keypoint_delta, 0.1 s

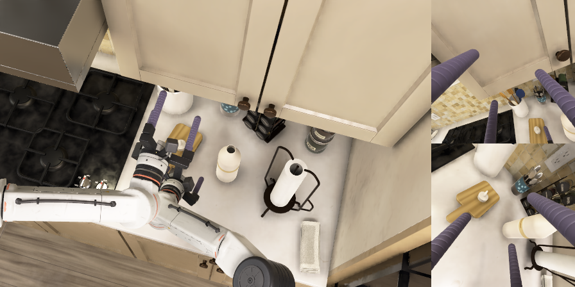R -32 1408 524, 25 59 77, 18 -81 56, 116. L -60 1003 513, 27 0 96, 93 26 -26, 116. Camera 1582, 4 92 39, 100 -4 0

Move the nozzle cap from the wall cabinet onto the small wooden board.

done
